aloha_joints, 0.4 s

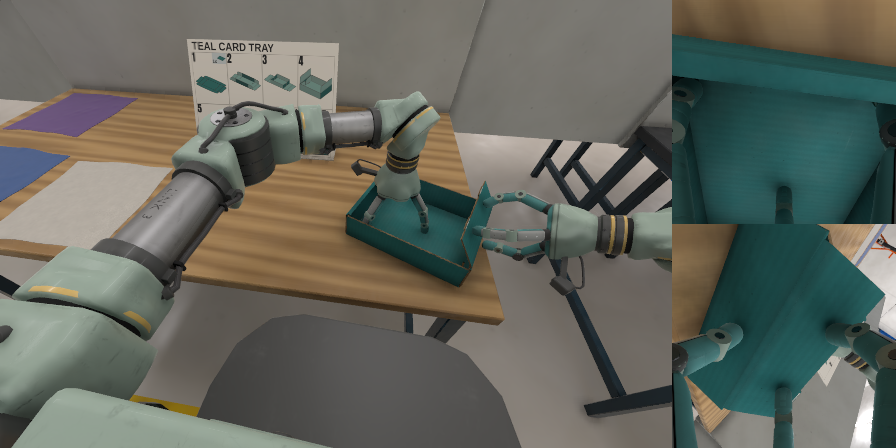R joints 103 72 -120 113 -33 31 93, 480 -212 891, 34 84 -43, 15 41 90, 79, tips 0 -48 146, 41 25 146, -40 23 146. L joints 89 4 -91 72 -124 107 49, 543 -35 814, 0 0 -100, 96 28 0, 142, tips 0 83 147, 71 -41 146, -71 -41 146. Torso joints 241. Base. Head 10 48. Camera 100 11 1274, 65 12 -75, 18 -98 0
[1.558, 0.072, -1.596, 1.248, -2.169, 1.864, 0.864, 1.00, 0.000, 0.083, 0.147, 0.071, -0.041, 0.146, -0.071, -0.041, 0.146, 1.803, 1.252, -2.103, 1.971, -0.574, 0.537, 1.622, 0.56, 0.000, -0.048, 0.146, 0.041, 0.025, 0.146, -0.040, 0.023, 0.146, 0.241, 0.000, 0.000, 0.000, 0.182, 0.844]

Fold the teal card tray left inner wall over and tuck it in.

[1.538, 0.077, -1.598, 1.252, -2.176, 1.850, 0.878, 0.94, 0.000, 0.080, 0.148, 0.064, -0.039, 0.149, -0.067, -0.039, 0.148, 1.952, 1.192, -2.237, 1.979, -0.711, 0.541, 1.809, 0.57, 0.000, -0.048, 0.146, 0.041, 0.024, 0.146, -0.042, 0.025, 0.147, 0.240, 0.000, 0.000, 0.000, 0.182, 0.844]
